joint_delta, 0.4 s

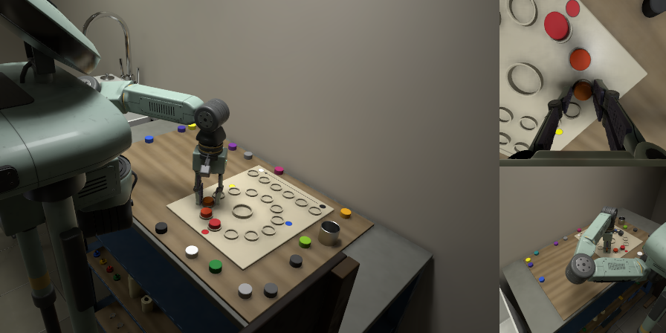R joints -73 107 68 136 62 92 73, 524 -6 42, 0 0 -100, -64 77 0, 37. Torso joints 579. Base. Camera -62 -680 678, 64 58 -51, 71 -70 9

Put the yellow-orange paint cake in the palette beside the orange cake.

R503511476482476516503501
